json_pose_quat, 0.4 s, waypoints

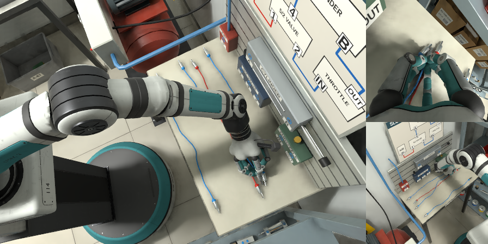R 711 -114 25, 15 -68 -72, -98 1 -21, 6, tips 0 -11 145, 10 -3 145, 7 9 145, -5 10 145, -11 -4 146. Camera 594 -171 884, -8 31 -95, 96 -23 -16
{"arm": {"position": [0.711, -0.114, 0.025], "rotation": [0.187, 0.625, -0.685, 0.326], "gripper": 0.006, "thumb": [0.000, -0.011, 0.145], "index": [0.010, -0.003, 0.145], "middle": [0.007, 0.009, 0.145], "ring": [-0.005, 0.010, 0.145], "little": [-0.011, -0.004, 0.146]}}

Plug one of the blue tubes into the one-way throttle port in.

{"arm": {"position": [0.710, -0.114, 0.058], "rotation": [0.187, 0.625, -0.684, 0.326], "gripper": 0.000, "thumb": [0.000, -0.009, 0.145], "index": [0.008, -0.003, 0.145], "middle": [0.005, 0.007, 0.145], "ring": [-0.006, 0.008, 0.145], "little": [-0.009, -0.003, 0.145]}}
